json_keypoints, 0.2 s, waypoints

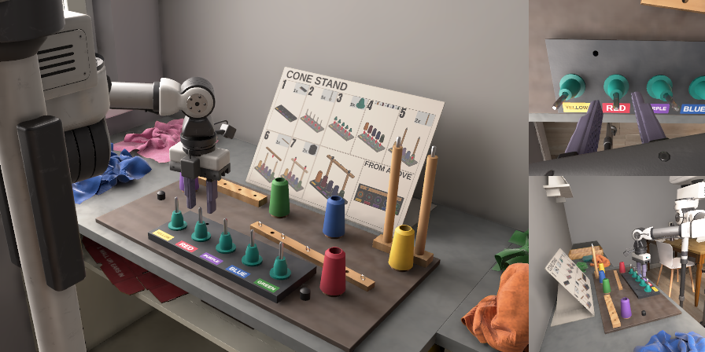R 608 118 109, 0 0 -100, 24 -97 0, 36. Base. Camera -161 -653 687, 71 56 -43, 63 -78 1
{"arm": {"points": [607.4, 118.0, 229.4, 601.2, 145.1, 109.4, 614.3, 90.9, 109.5]}, "base": [0.0, 0.0, 0.000]}

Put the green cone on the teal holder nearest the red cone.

{"arm": {"points": [636.9, 112.7, 241.9, 629.4, 150.9, 121.9, 644.8, 74.6, 121.9]}}
